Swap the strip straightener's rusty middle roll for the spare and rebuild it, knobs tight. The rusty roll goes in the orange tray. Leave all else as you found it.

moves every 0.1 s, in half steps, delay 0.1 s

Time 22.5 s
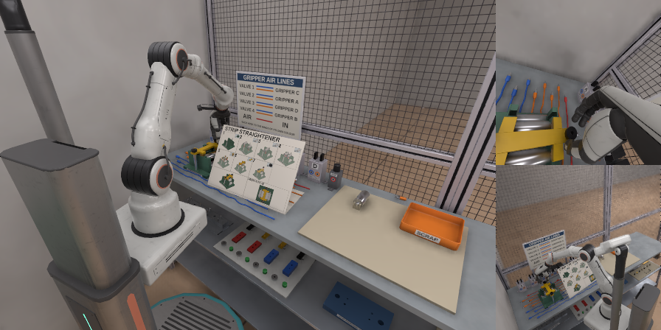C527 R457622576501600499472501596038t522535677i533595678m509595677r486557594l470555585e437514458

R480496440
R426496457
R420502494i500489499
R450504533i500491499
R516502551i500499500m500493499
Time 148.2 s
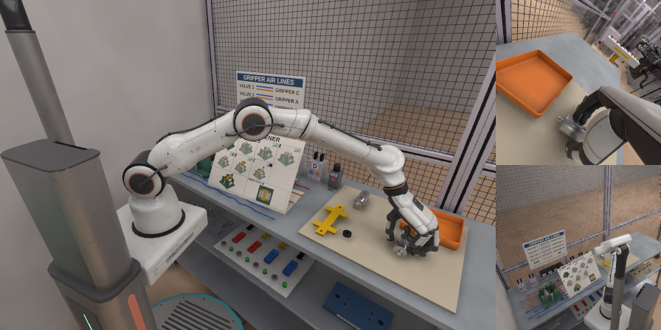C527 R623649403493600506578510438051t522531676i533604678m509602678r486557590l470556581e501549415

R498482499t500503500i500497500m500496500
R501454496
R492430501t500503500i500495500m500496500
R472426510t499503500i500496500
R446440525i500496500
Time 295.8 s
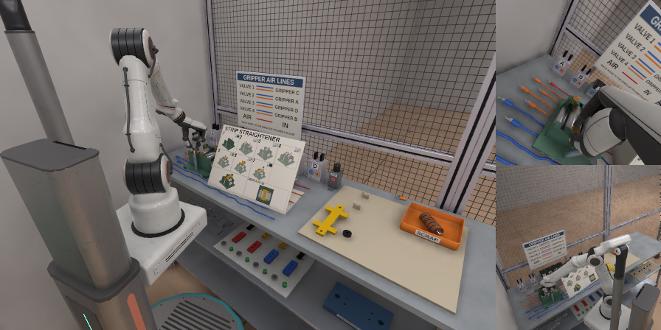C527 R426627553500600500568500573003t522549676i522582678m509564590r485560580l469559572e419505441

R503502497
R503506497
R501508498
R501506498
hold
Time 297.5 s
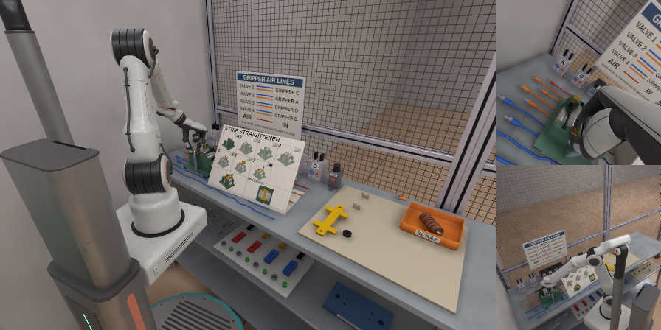C527 R427629553500600500568500574011t521543677i522587678m509563590r486560581l469559573e419505442

Rt500496500i499511499m500499505r500499506l501498505
Ri500501500m500498509r500500504
Ri500497501m499500508r500500503l501498504
Ri500495501r500500503
Rr500500503l501499504
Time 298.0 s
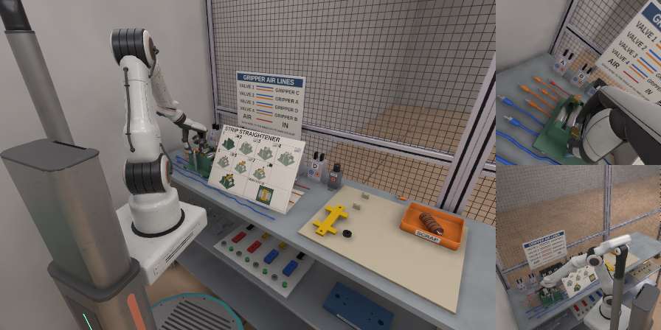C527 R427629553500600500568500574022t521537677i521598678m509562603r486558589l470555581e419505442

Rm500500501r500500503
R501496498i500497500r500500503l500501502
R503478503
R508462515i500499500l500501501
R520470541
R532488567
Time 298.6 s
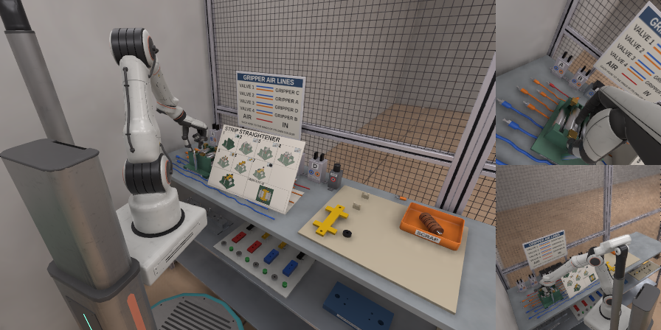C527 R427625555500600500568500573020t521537677i522595678m509562605r486558593l470555584e419505441

R537500577
R535498575
R528496559
R521496542
R513498522
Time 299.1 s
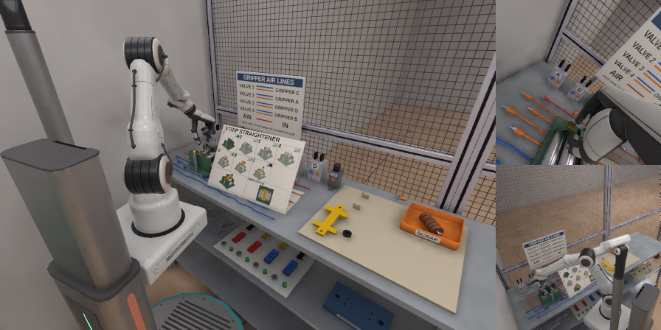C527 R436624574499600499568501574020t521537677i522595678m509562605r486558594l470556584e421511455

hold
hold
hold
hold
hold
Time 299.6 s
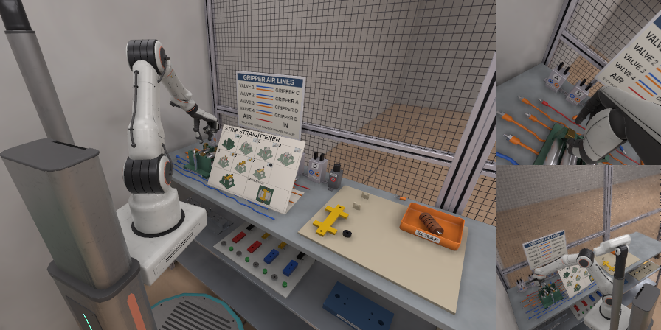C527 R437624577500600500568500574020t521537677i522595678m509562605r486558594l470556584e421512457

hold
R501508496
R500518497
R498524496
R498522496
hold
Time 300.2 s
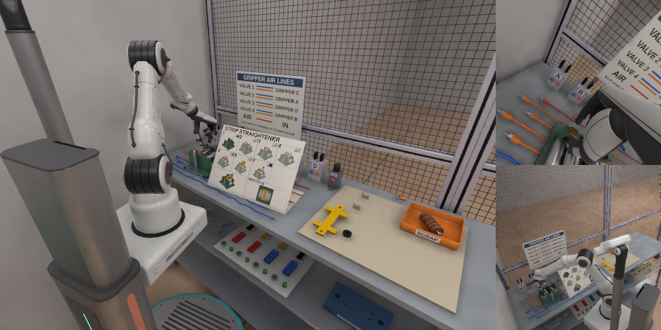C527 R437628577500600500568500574020t521537677i522595678m509562605r486558594l470556584e421513459

hold
hold
hold
Rt500503500i500496500
R500498497500498500500t500505500i501494500m499500501
Rt500505500i501494500
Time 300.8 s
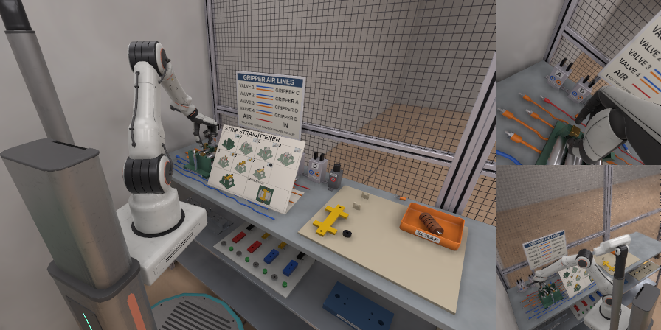C527 R437629577500600500568500574020t521537677i522595679m509562605r486558594l470556584e421513459

R503498497t500505500i501493500
Rt500504500i500493500
Rt500504500i501493500
R500498497t500504500i501493500
Rt500504500i500498499
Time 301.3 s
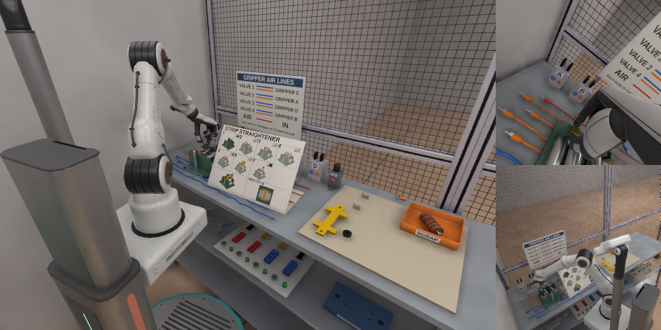C527 R437629577500600500567500574007t522545677i523584679m508562606r486558594l470556584e421513459

Rt499505500
Rt500506498i500491497m501500499r500500499l501500499
Rt501506498i501489498m501500496r500500497l501500497
Rt501506497i501488497m501499495r500500496l501500496
Rt501509498i501488497m500500495r500500496
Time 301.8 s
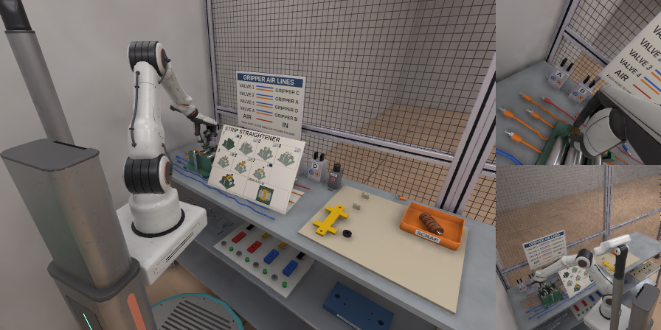C527 R437629577500600500567500574004t521547677i523582679m509562605r486558593l470556583e421513460

Rt501511497i502488496m500500495r500500496l500501496
Rt501513497i502488496m500500495r500500496
R501496496t501514496i502487495m500500496r500501496l500501497
R501484496t501515496i502486495m500500496r500501496l500501497
R501472498
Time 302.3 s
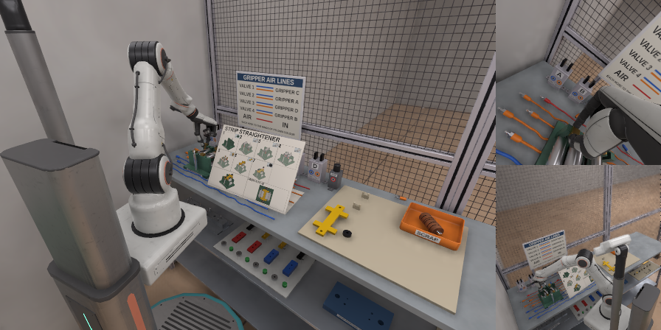C527 R437629577500600500567500574003t521547677i523580678m509562597r486558586l470557578e421513459

R501468498t502517495i503484495m500501496r499501497l500501498
R505474494502500501500t502518495r499501497l500501498
R519486482509500511500i503482494m500501497l500501498
R529494470519500521500t502519494m500501497r500502498l500501498
R533498462520502523500
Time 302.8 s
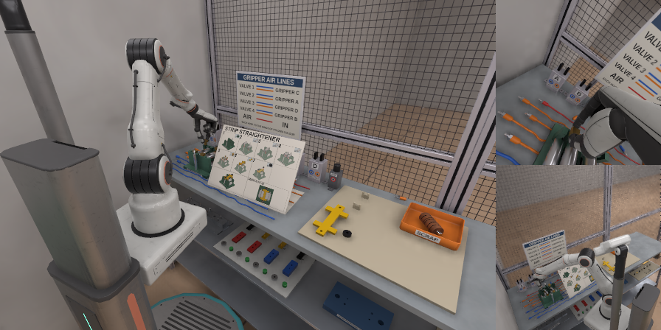C527 R438624576497600502567500574003t521547677i523581679m509563592r486559582l469558574e422511455

R529504467518502519500
R517510480t503518495m500500499r500501499
R507510492502500504500
R501506496
R505502494
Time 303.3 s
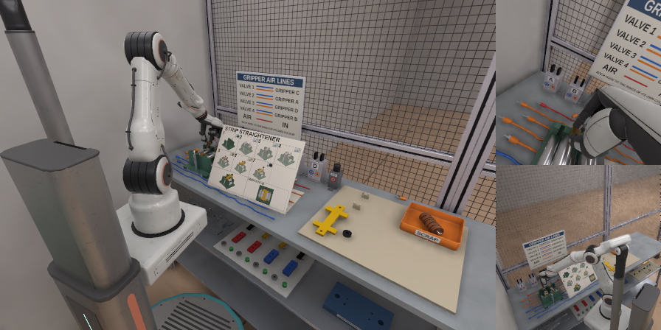C527 R443625570484598515567500574004t521547677i523580679m509564590r486561580l469559573e426507447

R505500494
R504500495500500497500
R500498503489500488500
R495496509480500477500
R491498513477500475500
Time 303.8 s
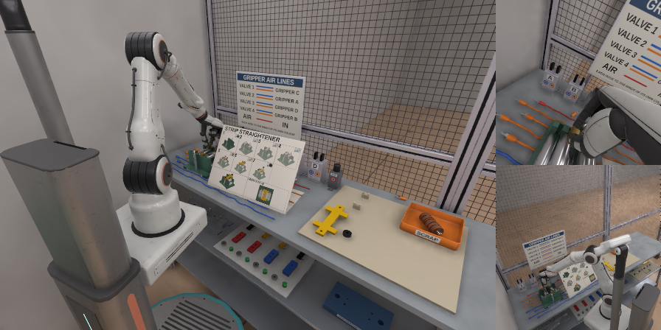C527 R444626570487599511567500574004t521547677i523580679m509564590r486561580l469559573e425508448

R492498512478500476500
R495498509488500484500
R500498503498500496500
R503500497505500504500
R504500495508500507500
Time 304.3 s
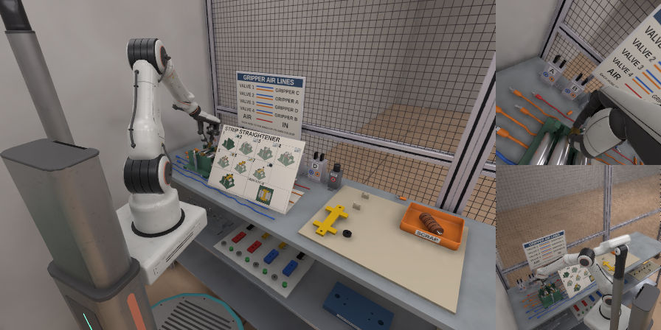C527 R443626573503600497568500574004t521547677i523580679m509564590r486561580l469559573e422511456

R501502498
R500504497
hold
hold
hold
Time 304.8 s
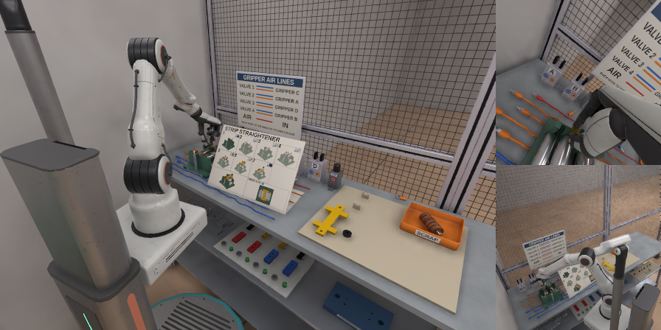C527 R443627573501600500568500574004t521547677i523580679m509564590r486561580l469559573e423511455

hold
hold
R501496496
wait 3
R498502496
R498506496t501518494m500500499l501500499
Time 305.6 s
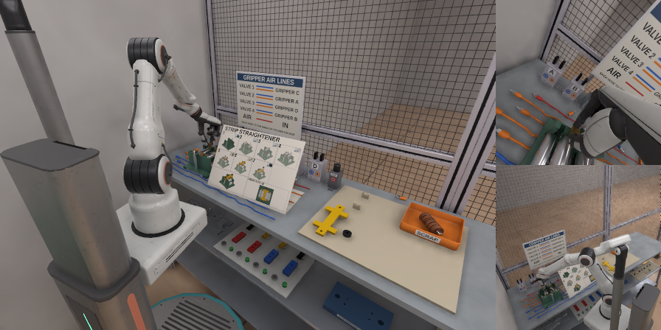C527 R443627572501600500568499574004t521547677i523580679m509564590r486561580l469559573e423511455

R498508496
R501508496
hold
hold
R498498496
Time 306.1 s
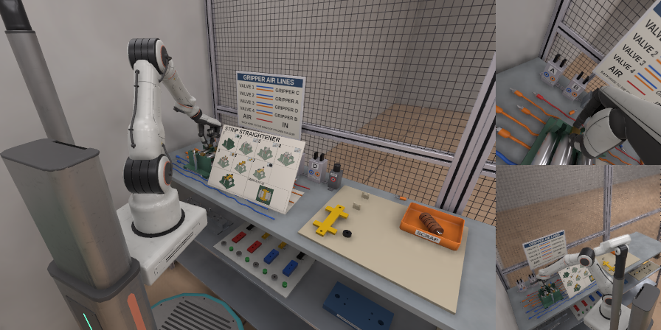C527 R443629572501600500568499574004t521547676i523581679m509564589r486561580l469559572e423511456

hold
Rt501514496i502486495
Rt501505499i501495499
Rt500499500i500501500
Rt500499500i500501500
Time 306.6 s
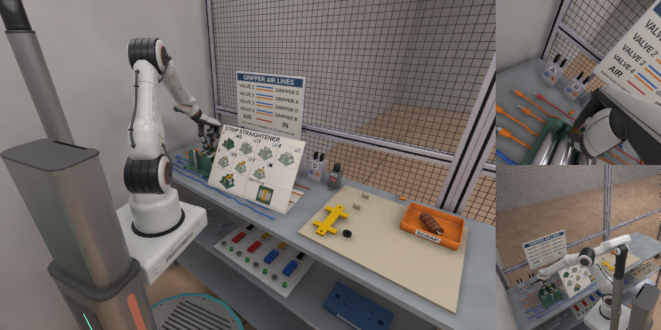C527 R443629572501600500568499574005t521547677i523582679m509564589r486561580l469559572e423511456

Rt500498500i500501500
Rt500498500i500502500
Rt500495499i499507499m500499502r500499502l500499502
Rt500490500i498515499m500500503r500498506
Ri498514499m500498510r500498505l500499506
Rt501496501i499507500m500499506r500498509l502496506
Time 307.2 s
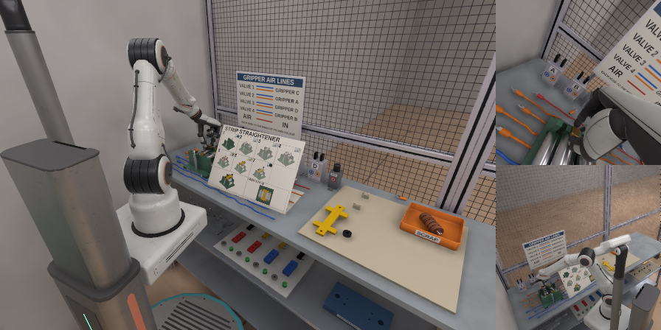C527 R443629572501600500568500574014t521541676i522589678m509563591r486560582l469558574e423511456

Rm500499510l501498507
Ri500498500m499500508r500499507l500500504
Rt500502500r500500503l500501504
Rr500500503
Rt500501499m500500502
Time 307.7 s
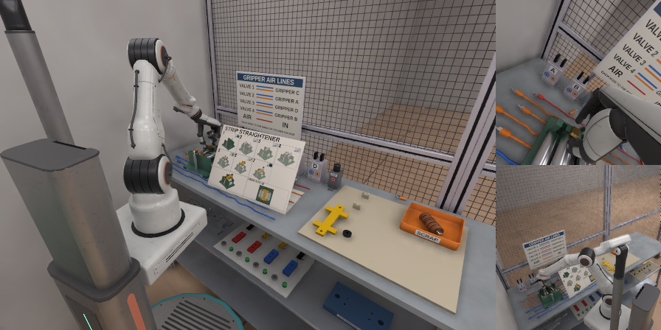C527 R443629572501600500568500574021t521537677i521597678m509562604r486558592l469556582e423511456

Rl501499502
hold
R501494496
R501468493
R497440485502502501500
R493428459502508501500
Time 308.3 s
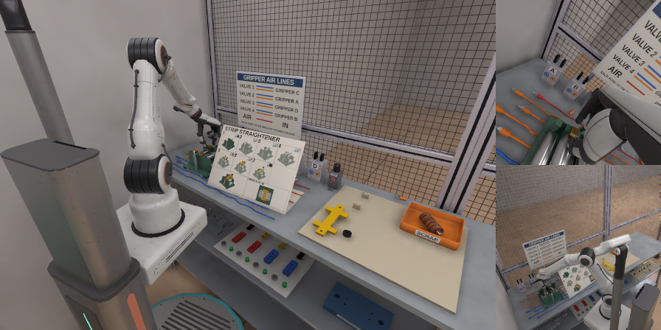C527 R443627572501600500568500574020t521538676i521597678m509561605r486558594l470555585e423511454

R490432433500512500500
R488444413500516500500
R490458404499518502500
R498468398499522502500
R507468397497524500500
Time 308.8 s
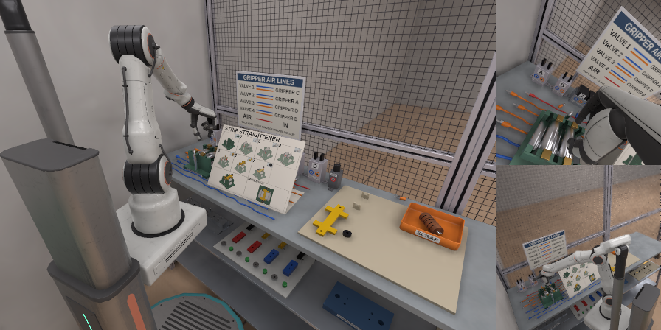C527 R440610554500600503576498565020t521538676i521597678m509561605r486558594l470555585e421503433

R520474398497524500500
R530478401497526500500i500499500
R544484403497528500500
R556488411497528500500
R569496420497528500500i500499500
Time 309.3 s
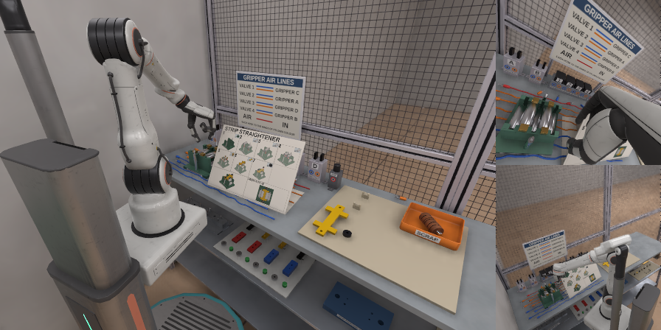C527 R446604527500600504589498545020t521538676i522596678m509561605r486558594l470555585e422501409

R576500428497526500500
R582504433498526499500
R588508436500528497500
R589510440500526497500
R589512440497526497500
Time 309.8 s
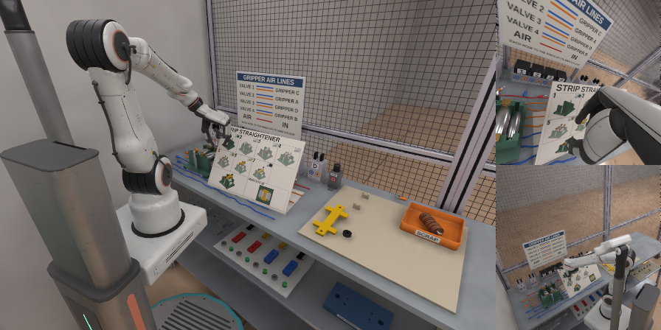C527 R466604507500600505598499521020t521538676i522596678m509561605r486558594l470555585e419503397

R588514439498526496500
R586516440500524497500
R586516437500524497500
R585518436498524496500
R583520437500524494500
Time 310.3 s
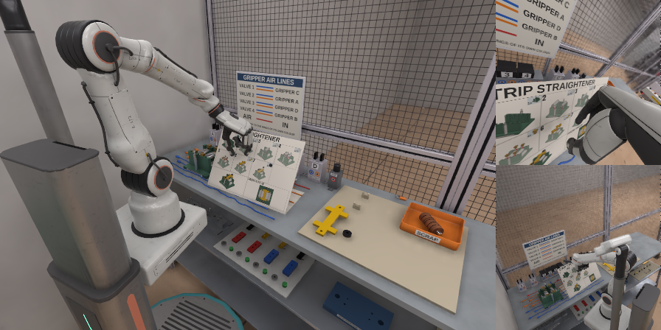C527 R490607491500600506600500499020t521538676i522596678m509561605r486558594l470555585e414503398

R583520437500524494500
R583522437500524494500
R581524438500522494500
R579526436498522496500
R575524438498522496500
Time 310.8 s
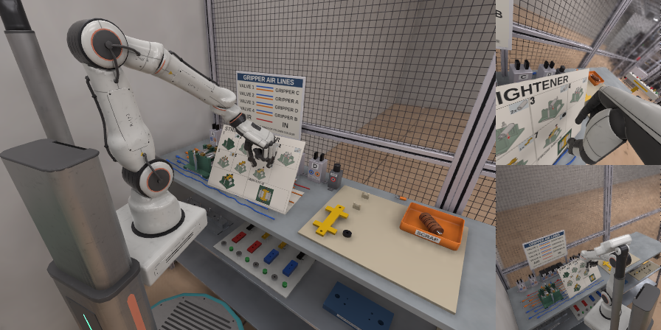C527 R513613474503600506598498478020t521538676i522596678m509561605r486558594l470555585e415502407

R562520450498518496500
R544514464498512496500
R526506480498508496500
hold
hold
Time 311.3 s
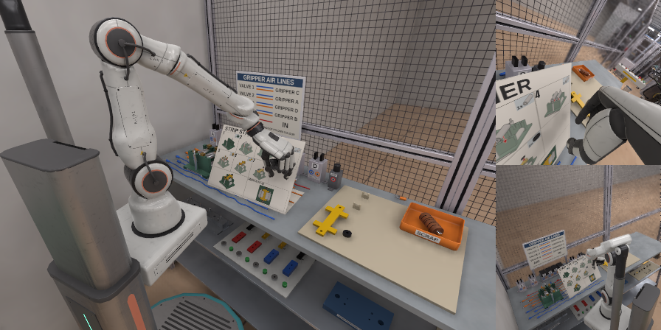C527 R527618463505600506594498465020t521538676i522596678m509561605r486558594l470555585e421501413

hold
hold
R500502500
R499502502
R499502502
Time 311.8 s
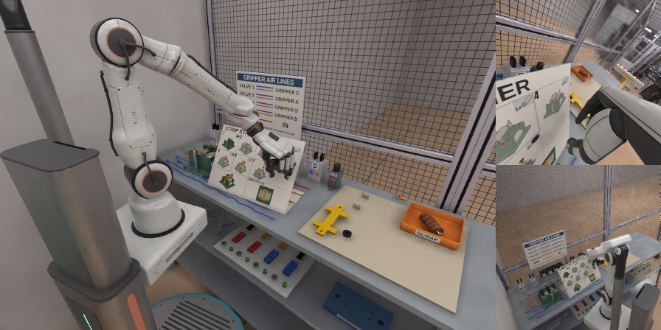C527 R528618463506600505593496464020t521538676i522596678m509561605r486558594l470555585e421501414

hold
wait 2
Rt500498501i500502500m500500501
Rt500487503i501515503m499501516
Rt500469503i502532502m498517545
Rt500457499i506543499m497557566
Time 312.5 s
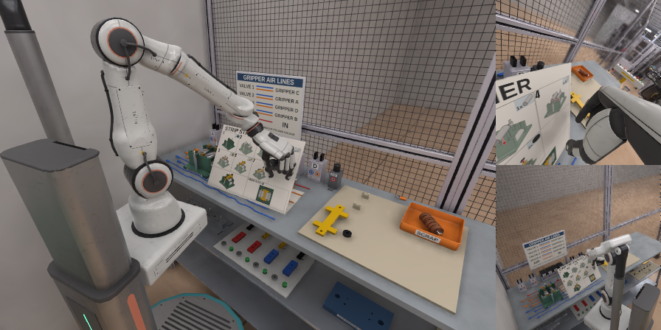C527 R527618463506600505593496464031t521530678i522605680m508561615r486558594l470555585e422501414

Rt500460496i509535496m500576555
Ri509522496m502564526
Ri506509498m503538504
Rm502517499
hold
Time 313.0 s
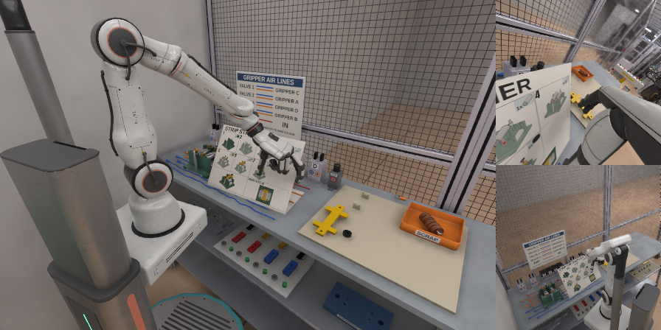C527 R527618463506600505593496464136t521485675i533649677m509644678r486558594l470555585e422501414

Rt500505501i500496501m500499500
R515504489500504500500t500512501i500491501m500491500
R535512472501508498500t500516501i500487501m500488500
R554520457501514498500t500514500i500488500m500488500
R566524449501518498500t500512500i500489500m500488500
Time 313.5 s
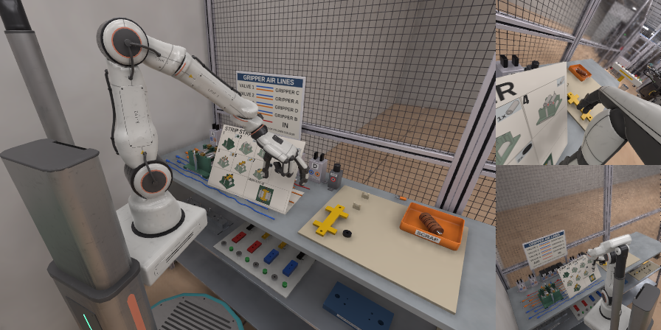C527 R533620459506600506592497460118t521498676i533637678m509639678r486558594l470555585e424501415

R573526444501518498500t500513500i500489500m500488500
R572526441500518497500t500516500i500489500m500488500
R572526441498520496500t500514500i500489500m500488500
R572524441498520496500t500511500i500489500m500488500
R572524441498520496500t500509500i500489500m500488500
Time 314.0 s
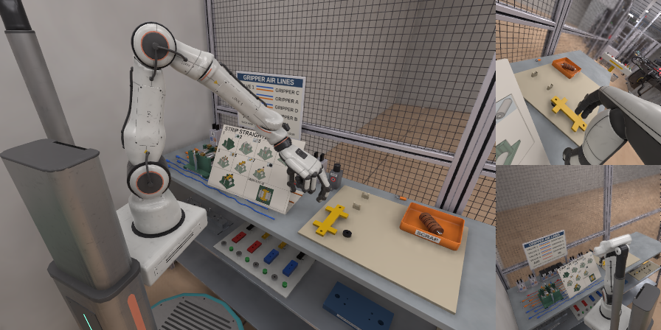C527 R553628444507600506584497445079t521519676i533620678m509620678r486558594l470555585e440503422

R570524444498518496500t500508500i500488500m500488500
R558520455498516496500t500508500i500488500m500488500
R544514464498512496500t500508500i500488500m500489500
R526506480498508496500t500501500i500499500m500499500r500500499l500500499
R508500491t500497500i500499500m500499500r500499500l500501500
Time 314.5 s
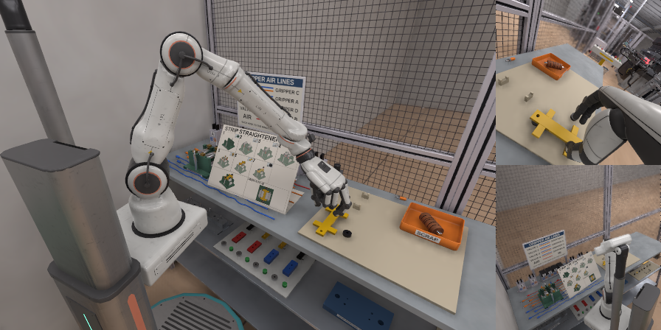C527 R569634431508600504575497434049t521531676i533601678m509602678r486558594l470555585e456508424

Rt500501500i500498500m500498500
R497498500t501504499i500495499m500496499r500500499l500500499
Rt501500500i500499500m500499500r499500500l500499500
Rt500499500i500499500m500500501
Rt500505500i500497500m500497500r500500499l501500499
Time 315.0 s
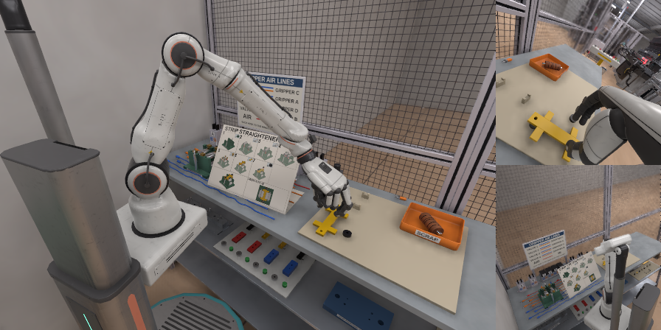C527 R569634430510599504574495433047t522532676i533600678m509600678r486557594l470555584e457508424

R497498500t500502500i500499500m500498500r500501500l501501500
Rt500505500i500497500m500497499r500500499
R499496502t500499500i500501500m500501500r500500501l500500501
hold
R497498500
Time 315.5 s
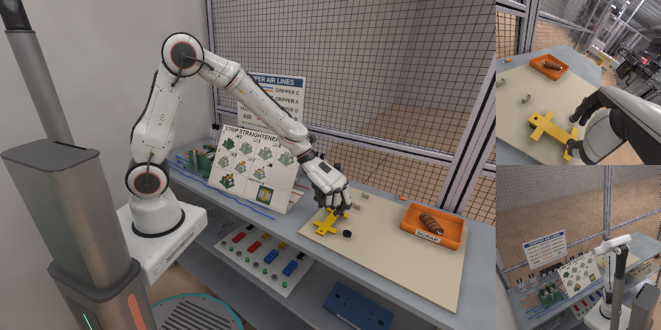C527 R569633431510599504574495433042t522535676i533598678m509598678r486557594l470556584e456508424

hold
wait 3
R511520512
R523542522
R524554524
R520554517
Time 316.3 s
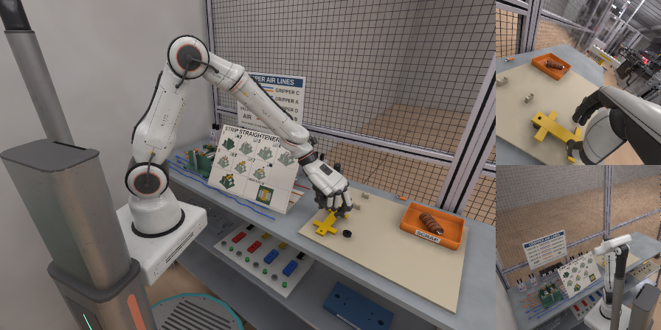C527 R571638433509599504574496433044t522534676i533599678m509599678r486557594l470555585e461511426

R511550509
R503542503
R498522499
R497506500
R497498500
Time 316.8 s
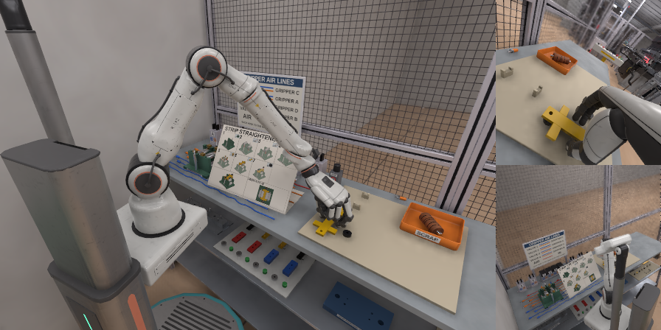C527 R575650436509599504574496433044t522534676i533599678m509599678r486557594l470555585e470516429

hold
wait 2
Rt500504500i500495500m500495500
hold
Rm500495500
Rt500503500i500495500m500495500
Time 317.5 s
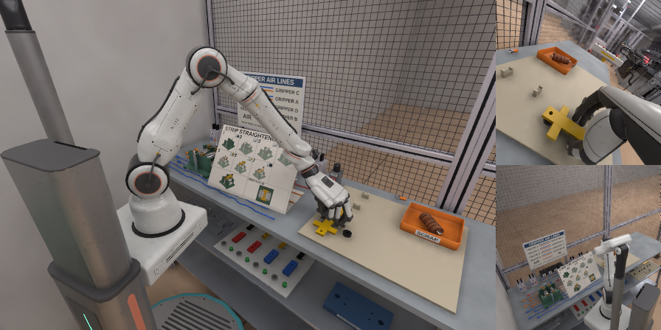C527 R575650436510599504574495433038t522536676i533595678m509596678r486557594l470555585e470516429

Rm500495500
Rt500503500i500495500m500495500
Rt499503500i500495500m500495500
Rt499503500i501500500m500501500
Rt500503501m500501500
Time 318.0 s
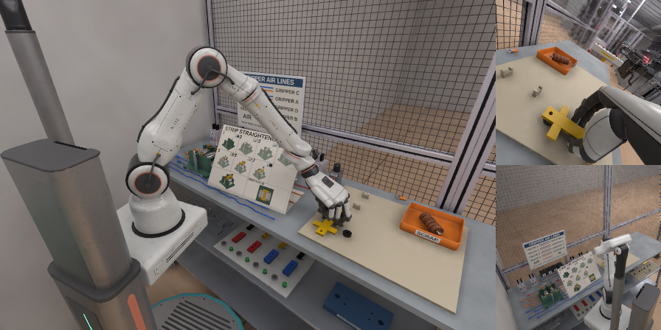C527 R575650436510599504574495433028t522540676i533590678m509590678r486557594l470555585e470516429

Rt501508498i499495498m500495498r500500498l500500499
Rt502517495i498489497m499489496r500500496l501500496
Rt503526491i498485495m499485494r500500496l501501496
Ri498486496m499487495r500500496l501501496
Ri498486496m499487495r500500496l501501496
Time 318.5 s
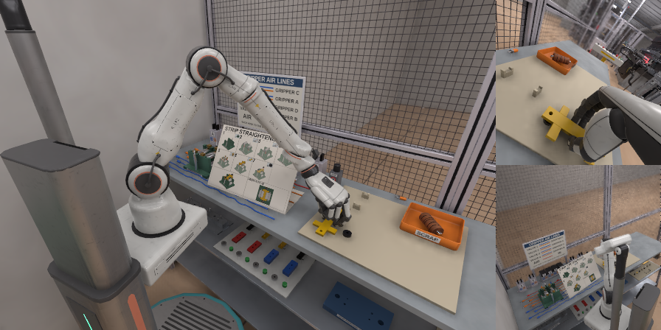C527 R575650436510599504574495433024t522542676i534588678m509588678r486557590l470556581e470516429

Rr500500496
Rr500501496l501501497
Rm500487495r500501496l500501497
R497482500
R498454499r499501496l500501497
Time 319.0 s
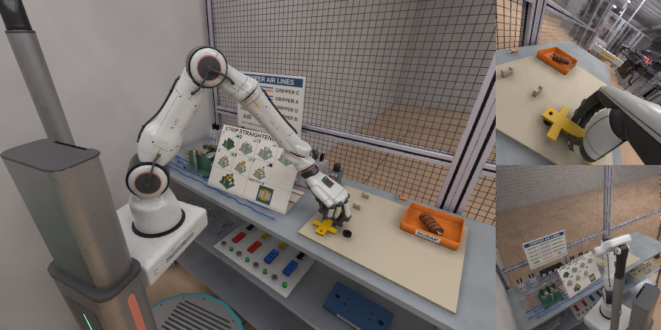C527 R575650436510599504575495433024t522542676i534588678m509588678r486558584l470558576e470516429

R487428499
R464412498
R439416497t502526492r500502498l500501498
R422424498499502502500
R412430503
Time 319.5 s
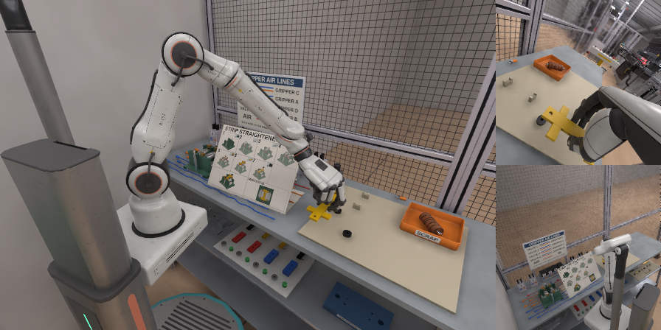C527 R565632435510599504574495433024t522542676i534587678m509588678r486559580l469559573e456508426

R409432511r499502499
R408436518497502503500
R407442525
R407446533
R408452542500500506500
